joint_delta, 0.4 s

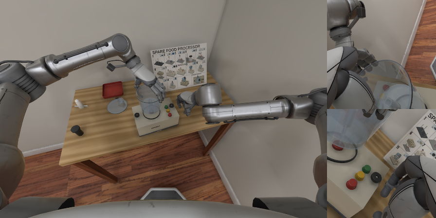R joints 58 57 -82 131 28 -63 72, 542 -102 154, 0 0 -100, 88 48 0, 15, tips 16 29 122, 18 73 124, 7 47 80, -11 44 71. L joints 68 49 -57 106 112 -75 -52, 559 76 250, 0 0 -100, 47 88 0, 104, tips 8 15 129, 25 -126 125, 7 -126 127, -11 -125 124. Torso joints 834. Base. Head 0 52. Camera 132 0 686, 62 0 -79, 0 -100 0

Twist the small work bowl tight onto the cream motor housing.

R500500500500500500500499t500500500i500500500m500500500r500500500 L495498497499494504497500t495488503i499503502m501506501r500503501
